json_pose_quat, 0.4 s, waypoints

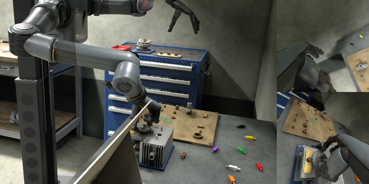R 478 -496 88, 0 0 -100, 65 76 0, 35, tips 17 11 115, 27 81 117, 6 44 69, -13 41 61. L 606 -12 363, 0 0 -100, -100 0 0, 96, tips 17 13 122, 29 -106 123, 6 -107 125, -18 -107 121. Base. Camera 523 -1417 522, -7 95 -32, 99 9 4
{"right": {"position": [0.478, -0.496, 0.088], "rotation": [0.000, 0.347, 0.938, 0.000], "gripper": 0.035, "thumb": [0.017, 0.011, 0.115], "index": [0.027, 0.081, 0.117], "middle": [0.006, 0.044, 0.069], "ring": [-0.013, 0.041, 0.061]}, "left": {"position": [0.606, -0.012, 0.363], "rotation": [0.000, 0.707, -0.707, 0.000], "gripper": 0.096, "thumb": [0.017, 0.013, 0.122], "index": [0.029, -0.106, 0.123], "middle": [0.006, -0.107, 0.125], "ring": [-0.018, -0.107, 0.121]}, "base": [0.000, 0.000, 0.000]}

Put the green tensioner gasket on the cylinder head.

{"right": {"position": [0.478, -0.497, 0.105], "gripper": 0.037, "thumb": [0.017, 0.009, 0.115], "index": [0.027, 0.083, 0.116], "middle": [0.006, 0.043, 0.075], "ring": [-0.013, 0.041, 0.065]}}
